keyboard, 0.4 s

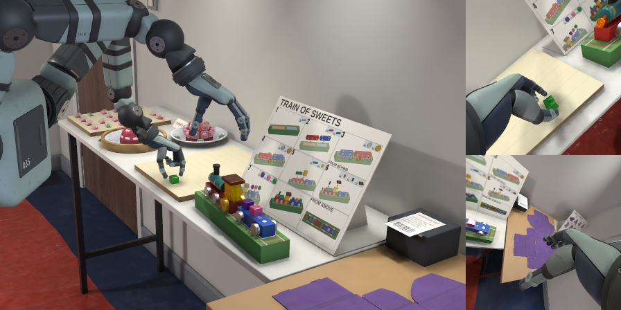R -25 357 1164, 0 100 0, 99 0 -13, 81, tips 13 -10 103, 18 89 104, 3 90 105, -11 90 102. L -164 640 1688, 13 95 -28, -90 0 -43, 20, tips 12 -16 104, 12 -62 105, 6 -36 62, -8 -34 55. Base. Camera 685, 0 33 95, 100 -1 0

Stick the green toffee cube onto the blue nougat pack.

L> f10 w1 x9 thumb 0 -6 0 index 0 7 0
